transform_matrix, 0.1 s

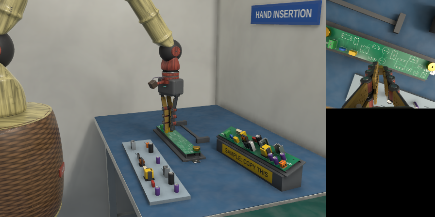R 562 225 81, -1 -2 -100, 58 -81 1, 9. Base. Camera 450 -993 466, 7 97 -25, 100 -7 -2
matrix: 0.813 0.582 -0.008 0.562 0.581 -0.813 -0.017 0.225 -0.017 0.009 -1.000 0.081; gripper: 0.009
base: 0.000 0.000 0.000

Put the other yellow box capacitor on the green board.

matrix: 0.933 0.359 -0.008 0.574 0.359 -0.933 -0.009 0.277 -0.011 0.005 -1.000 0.083; gripper: 0.000
